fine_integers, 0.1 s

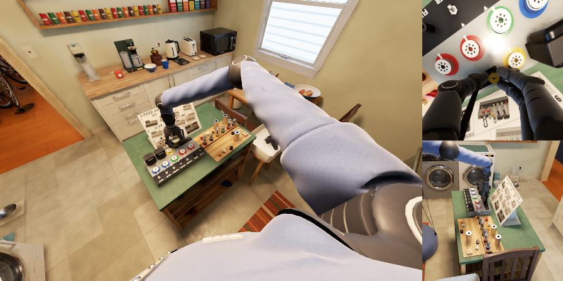R 837 38 930, -1 1 -100, 19 98 1, 16, tips 0 -20 176, 15 18 178, -15 20 178. Base. Head -17 49. Camera 150 -11 1718, 62 -20 -76, -29 -96 1
83653,3780,92975,-2938,-31217,-89,1632,0,-2017,17647,1517,1760,17846,-1517,1970,17821,0,0,0,-2944,8473

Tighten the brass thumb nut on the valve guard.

83653,3765,92964,-2943,-31214,-89,0,0,-1360,17447,1517,1170,17695,-1517,1412,17677,0,1,1,-2941,8472
